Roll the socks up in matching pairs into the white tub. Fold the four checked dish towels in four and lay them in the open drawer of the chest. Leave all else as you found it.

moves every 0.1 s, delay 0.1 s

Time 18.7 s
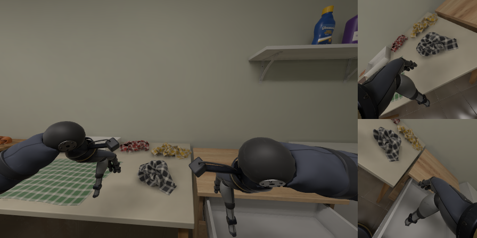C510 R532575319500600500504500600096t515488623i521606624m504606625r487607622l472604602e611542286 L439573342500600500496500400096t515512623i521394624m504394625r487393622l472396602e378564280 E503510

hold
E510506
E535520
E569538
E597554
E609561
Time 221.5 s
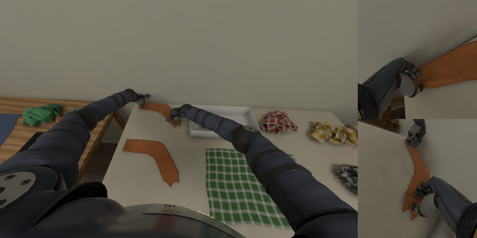C552 R494665373499600501447499585026t515527624i521567625m504568625r487569622l472571610e558590296 L432665409500600501503501400023t515472624i521434625m504434625r487432622l472430609e414586313 E512552

Rt500500501i500501500m500501500r500495500l500496500 Lt500500501i500497501m500499501r500504500l500504500
Rt500506500i500497500m500499500r500493500l500493500 Lt500494499i500501500m500501500r500506500l500506500
Rt501513498i500493499m500497500 Lt501487497i500505499m500503499
Rt501519495i500490498m500495499 L499504500t501486496i500506499m500503499r500503500
Rt502520493i500489497m500494498r500498500l500498500 Lt501486495i500507498m500504499l500502500
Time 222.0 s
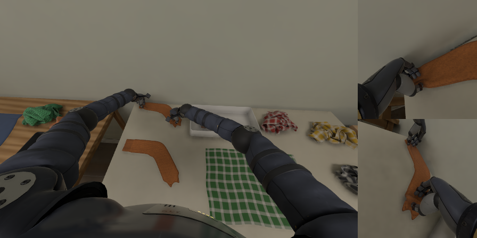C552 R494665373500600501448499585018t516533623i521565625m504567625r487564622l472566610e558590296 L432665409500600500503500400015t516465623i521436624m504435624r487437622l472435610e414586313 E512552

Rt501512496i500493498m500495499r500497500l500498500 Lt501486495i500508498m500504499r500501500
Rt501509496i500493498m500495499l500497500 Lt502483493i499510497m500506499r500502500l500502500
Rt501507498r500497500 L500503499t502485493i499509497m500506499
Rt502514494i500489497m500495499l500498500 Lt503483491i499513495m500507498r500503500l501502500
R500503500t502516492i499488496m500495499r500498500l500498500 Lt502487494i500512496r500503500l501503500
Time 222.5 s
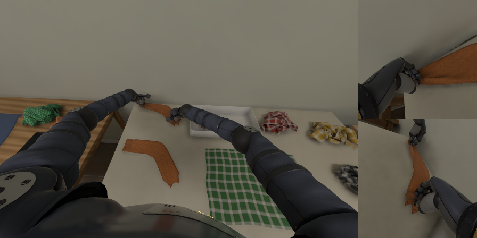C552 R494665373500600501448499585000t516545620i521559623m504560623r487560622l472562610e558590296 L432665409500600500503500400000t517449617i520443623m504442623r487439622l472437609e414586313 E512552

R500504500t502515493r500498500l500498500 L499503499t502489495i500511496m500503499r500503500l500503500
Rt501512495i499489497m500497500r500497500l500497500 Lt501493497i500510497m500501500l500503500
Rt501508497i500492498m500498500 L500504500t499520508i500498502m500495504r500499500l500501500
R501504500t501504499i500493499m500499501 L500505500i500497502m500495503r500497500l500497500
Rt501507498i500492498m500498500r500498500l500498500 Lt500515506i500499501m500498502r500499500l500498500
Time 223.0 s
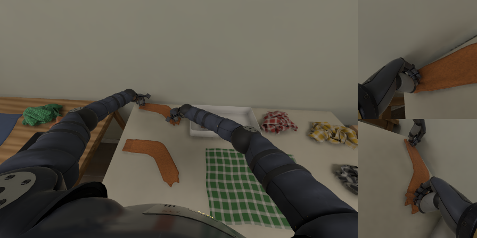C552 R494665373499600501448499585000t516544621i521559624m504558624r487557622l472559610e558590296 L432665409500600501504501400002t515459623i521443624m504442624r487441622l473440610e414586313 E512552

Lt500506502i500499501m500499501
R500504500t501513495i500489496m500496499r500498500l500498500 L499505500t500502501r500504500l500504500
Rt502519491i499485495m501494498 Lt501491497i500503499m500501500r500504500l500505500
Lt503480492i500508496m500504498r500504500
Rt502518492r500499500l501499500 L499505499t503477490i500511496m500505498
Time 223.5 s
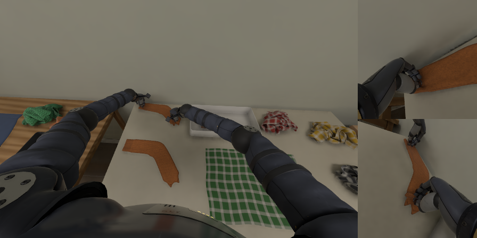C552 R494665373499600501448499585000t516544621i520558625m504556624r487555622l472557610e558590296 L432665409500600500503500400000t515457622i521445624m504443624r487444622l472442610e414586313 E512552

Rt503525487i500481492m500493497r500498500 Lt503477488i499512495m500506498
Rt504529484i500479491m500491496l500498500 Lt505475485i499515493m500506497
R501504500t504529483 Lt505475485i498517492m501506497r500501500l500501500
Rt504529483i498478490r500499500 L500505500m501506497
Rt504529483m501492496r500499500l500499500 Lr500501500
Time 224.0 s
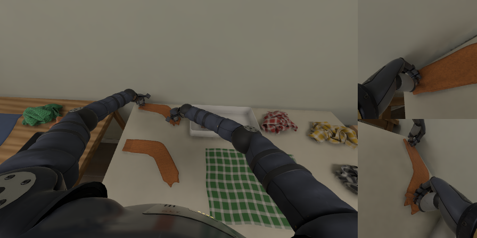C552 R494665373499600501448499585000t516546621i521558626m504554624r487553622l472554610e558590296 L432665409500600501503501400000t512449619i516444624m504446623r487446622l472444610e414586313 E512552

Lt507476485i504519492m501507497r500501500l500501500
Rt504529483i498477490r500499500
R500501501500500500500l500499500 L500502501500500500500t502507505i504501501m500501502r500505500l500506500
Li500501501r500505500
Ri499476489m500492496 Li499502501m499502501r500505500l501505500
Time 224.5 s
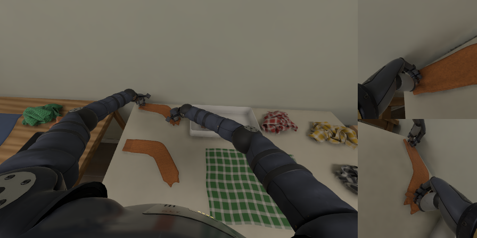C552 R494664373499600501448499585000t516546621i520559626m505554624r487552622l472553610e559590296 L432665409500600501503501400000t514451621i522445625m504446625r487449622l472448610e414586313 E512552

Rr500499500 Lt501501502i499504500m500504500
Lt501499501i499505500m500505500
Li499506499m500505500
R498498501t503528483 L500500498i500507499m500505500
R495492501m500493497 L501494495t502488496i499507497m500503498
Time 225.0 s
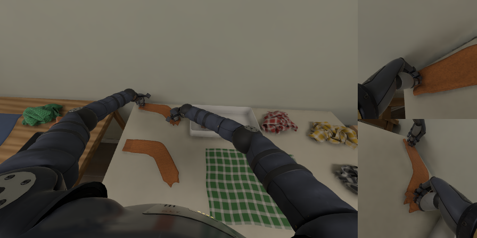C552 R495664373499600501448499585000t517548621i523559626m505553623r487551622l472553610e559590296 L432664409500600501503501400000t514455625i521447626m504450626r487453622l473451610e414586313 E512552

R492485500499500500500 L502487492499500500500t504472488i498516493m501507495
R492479500499500499500 L502480491499500500500t506459478i497522489m502511493
R493476499l501499500 L502475490t508458476i498523488m502512493
R494473498 L502473489t508459476
R496472496 L501472489t501503501i499502499m499501499r500498500l500499500
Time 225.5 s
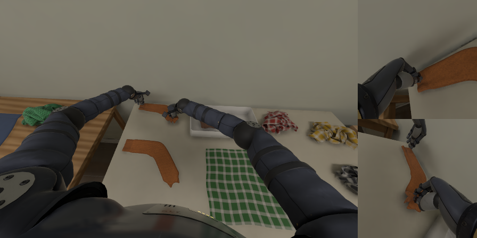C552 R491655372500600500448500585000t517549621i523559626m504551623r487551622l472553610e559586298 L434655405500600500503500400000t513450623i522448626m503449626r487453622l473451610e406582310 E512552

R497471494 L501471489t502510502r500496500l500496500
R497472492e512485505 L501472490
R497475491 L500475492
R498479491 L500478493t502492496i499510497m500504498
R499482492 L500482494t502494496i500508497m500503498
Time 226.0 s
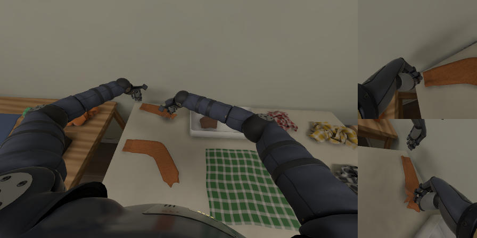C552 R489640369500600500448500585000t517549621i523559626m504551623r487551622l473552610e565579300 L434640399500600500503500400000t514451622i522448626m504450626r487449622l473447610e397576306 E512552

R499487494 L501487496t501502500i500503499m499500500
R500493497 Lt500508501i500499500m500499500
Lt500506501m500498501
Li501498501m500498501
L500500500t500502500m499498501
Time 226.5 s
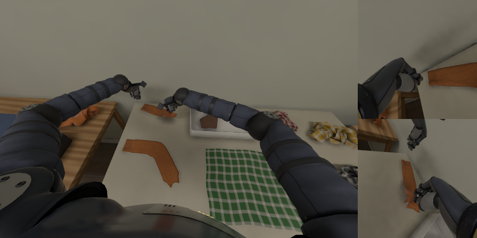C552 R489635367500600500448500585000t517549621i523559626m504551623r487551622l473552610e568577301 L434636398500600500503500400000t513453621i523451625m503451625r487449622l473447610e395574305 E512552

L501501501500502500500t499504500i501496501m499497501
L503504502500505500500t499509501i501494502m498494502r500497500l499497500e502498503
L505507504500507500500t499515502i502490502m498489502r500492500l500495500
L506508505500507500500t499517502i502488502m500487501r500492499l500492500
R500500500 L506509505500508500500t500511501i501489501m500492500r500496499l499492500
